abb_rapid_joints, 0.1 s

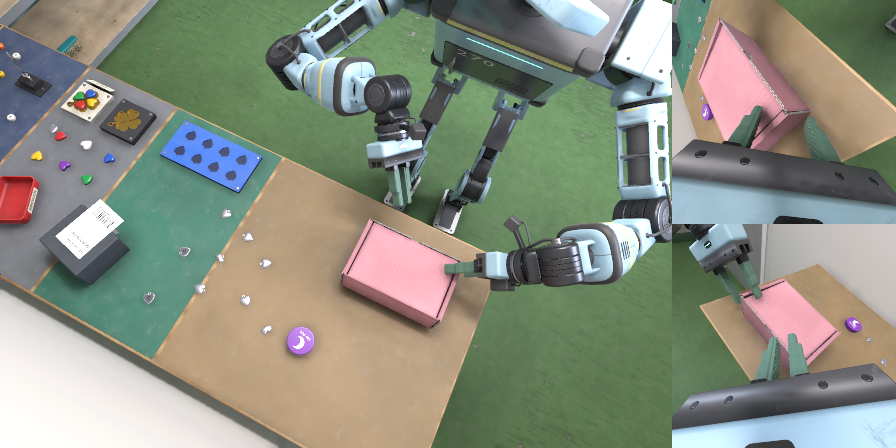R joints 90 37 -52 126 -134 73 6, 541 -60 154, 63 52 -58, 77 -50 39, 13. L joints 89 33 -46 91 -95 79 -108, 592 113 67, 13 -64 -76, -44 65 -62, 59. Torso joints 334. Base. Camera 994 -30 1003, -37 -13 -92, -44 89 5
T_ROB_R: MoveAbsJ [90.4,36.6,-52.0,126.0,-133.5,72.9,6.3], vmax, fine, tool0;
T_ROB_R: g_MoveTo 12.9;
T_ROB_L: MoveAbsJ [88.9,33.4,-46.1,91.1,-95.3,78.9,-107.7], vmax, fine, tool0;
T_ROB_L: g_MoveTo 59.1;
Set_torso [333.8];
Set_base [0.0,0.0,0.0];

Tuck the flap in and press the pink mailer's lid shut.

T_ROB_R: MoveAbsJ [90.2,39.7,-51.0,125.7,-132.3,72.0,3.9], vmax, fine, tool0;
T_ROB_L: MoveAbsJ [90.7,33.7,-45.6,91.0,-94.1,80.8,-106.9], vmax, fine, tool0;
T_ROB_L: g_MoveTo 58.6;
Set_base [0.1,-0.1,0.0];
